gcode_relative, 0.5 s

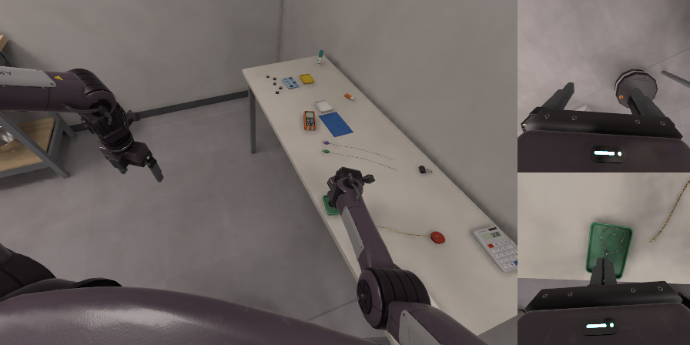R 628 -162 847, 24 -9 -97, -81 -57 -15, 2. L 438 458 1066, 0 0 -100, 0 -100 0, 110. Base. Camera 128 21 1619, 58 14 -80, 24 -97 0

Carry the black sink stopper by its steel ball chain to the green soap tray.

T1 G91 G1 X1.2 Y-1.3 Z-13.3 A-0.1 B0.2 C-0.1 S21.6
T2 G91 G1 X0.3 Y0.1 Z-0.2
